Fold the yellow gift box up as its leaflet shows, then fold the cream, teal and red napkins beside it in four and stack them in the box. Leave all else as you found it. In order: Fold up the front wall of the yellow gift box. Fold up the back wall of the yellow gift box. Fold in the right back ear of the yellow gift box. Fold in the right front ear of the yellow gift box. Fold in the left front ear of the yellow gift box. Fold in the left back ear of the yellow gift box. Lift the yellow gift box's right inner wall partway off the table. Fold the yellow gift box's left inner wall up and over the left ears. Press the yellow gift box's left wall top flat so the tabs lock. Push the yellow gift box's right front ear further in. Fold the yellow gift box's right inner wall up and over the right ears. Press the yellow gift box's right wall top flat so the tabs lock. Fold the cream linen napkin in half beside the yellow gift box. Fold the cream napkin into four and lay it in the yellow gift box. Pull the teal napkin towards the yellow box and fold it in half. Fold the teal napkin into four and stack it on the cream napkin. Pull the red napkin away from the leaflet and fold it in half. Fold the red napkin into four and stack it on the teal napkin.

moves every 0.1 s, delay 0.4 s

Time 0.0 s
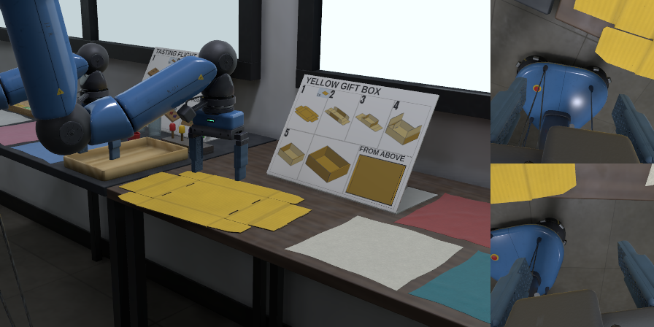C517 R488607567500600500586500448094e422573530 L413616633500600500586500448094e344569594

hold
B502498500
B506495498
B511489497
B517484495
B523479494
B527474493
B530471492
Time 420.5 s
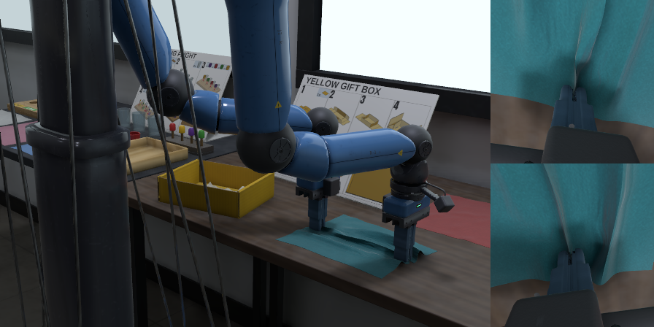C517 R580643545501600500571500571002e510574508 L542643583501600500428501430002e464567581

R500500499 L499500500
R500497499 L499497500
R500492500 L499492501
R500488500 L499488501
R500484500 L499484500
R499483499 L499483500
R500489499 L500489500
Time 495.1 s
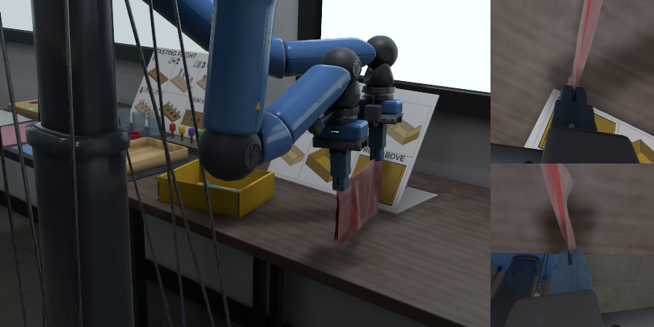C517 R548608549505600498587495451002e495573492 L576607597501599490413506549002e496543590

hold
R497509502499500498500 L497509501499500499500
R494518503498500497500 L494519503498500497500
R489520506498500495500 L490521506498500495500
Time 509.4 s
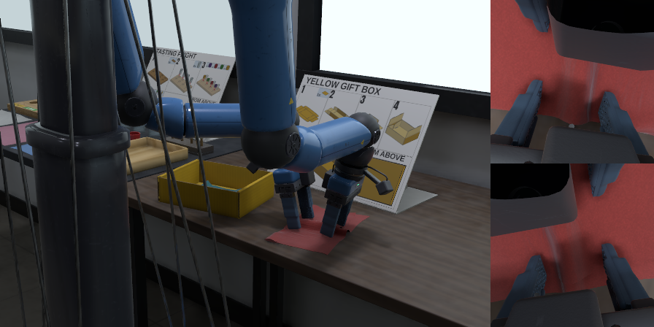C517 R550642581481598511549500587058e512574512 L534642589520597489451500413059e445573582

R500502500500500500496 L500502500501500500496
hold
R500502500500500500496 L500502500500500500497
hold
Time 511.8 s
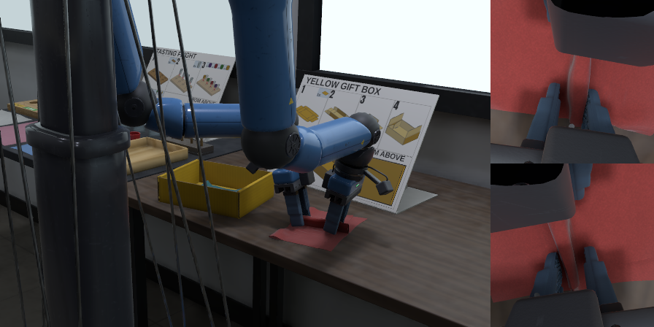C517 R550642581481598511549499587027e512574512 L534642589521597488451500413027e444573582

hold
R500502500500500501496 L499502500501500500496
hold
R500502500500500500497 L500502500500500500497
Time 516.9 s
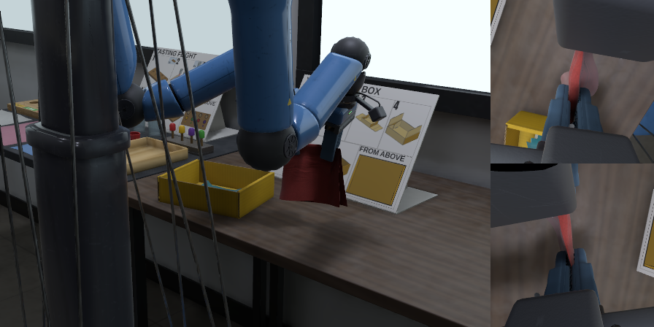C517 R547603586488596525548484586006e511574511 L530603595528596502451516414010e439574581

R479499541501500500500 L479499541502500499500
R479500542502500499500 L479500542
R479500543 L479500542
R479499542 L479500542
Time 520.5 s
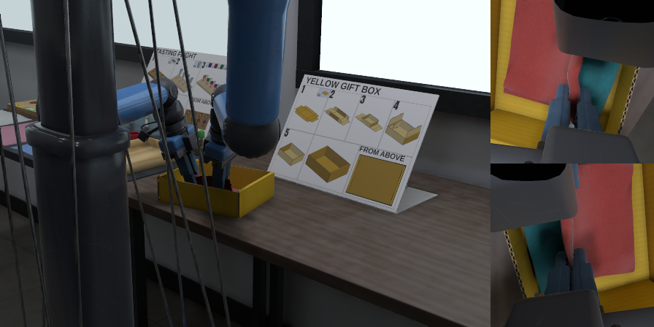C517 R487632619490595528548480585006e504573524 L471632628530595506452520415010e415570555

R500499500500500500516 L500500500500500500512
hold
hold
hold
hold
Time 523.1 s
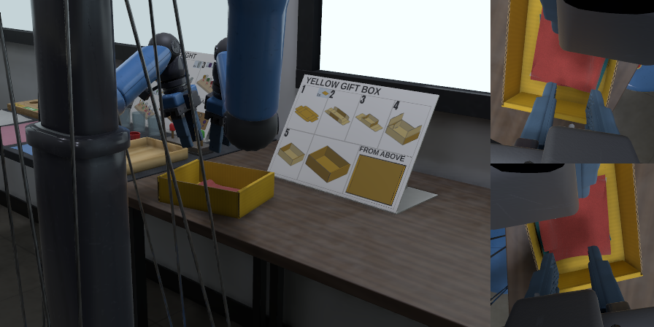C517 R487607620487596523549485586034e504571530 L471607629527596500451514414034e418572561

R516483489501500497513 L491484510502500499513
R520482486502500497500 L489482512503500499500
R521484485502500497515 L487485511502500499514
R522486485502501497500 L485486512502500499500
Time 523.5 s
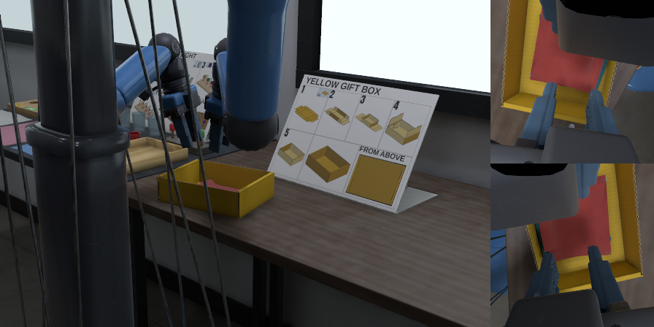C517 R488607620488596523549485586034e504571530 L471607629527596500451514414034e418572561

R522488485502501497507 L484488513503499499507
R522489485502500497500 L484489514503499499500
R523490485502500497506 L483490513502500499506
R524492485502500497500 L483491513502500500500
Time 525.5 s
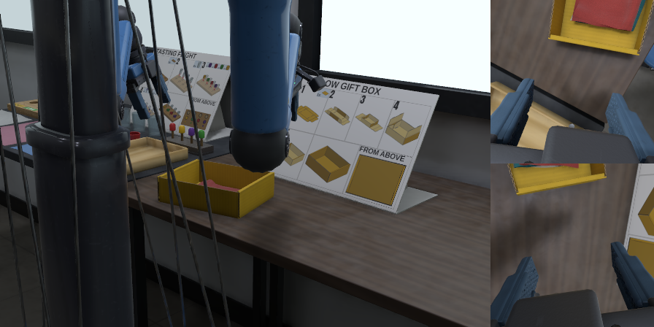C517 R522590596503594534547469583081e508574509 L447591650533594513453528417080e428574571

hold
hold
hold
hold
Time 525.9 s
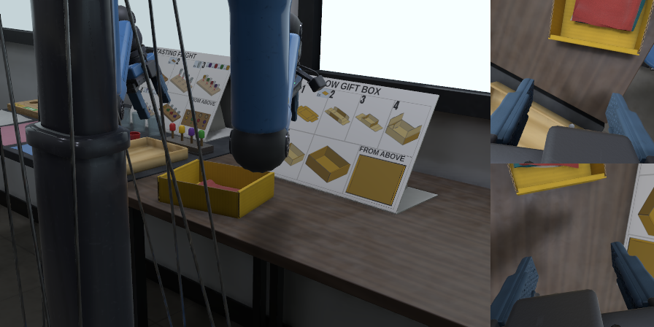C517 R522590597503594534547469583081e508574509 L447591650533594513453528417080e428574571

done
